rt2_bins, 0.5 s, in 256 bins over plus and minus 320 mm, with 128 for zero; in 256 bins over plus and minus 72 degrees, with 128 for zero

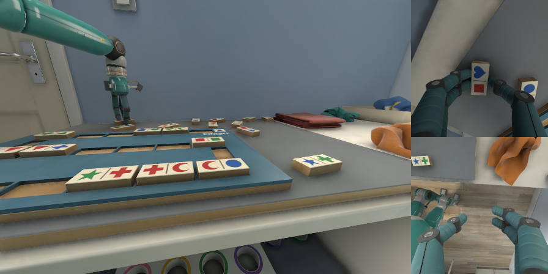R 335 -388 217, -1 0 -100, 37 -93 0, 44, tips 0 -31 146, 12 30 146, -12 30 147. L 665 369 38, 0 2 -100, -64 -76 -1, 27, tips 0 23 146, 12 -21 147, -12 -22 147. Base. Head 6 17. Camera 181 9 127, 95 10 -30, 10 -99 0

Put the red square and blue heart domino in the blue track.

0 128 128 128 128 128 128 166 128 128 128 128 128 128 128 128 128 112 110 141 127 127 170 234 128 125 127 128 130 127 128 130 127 128 128 128 128 128
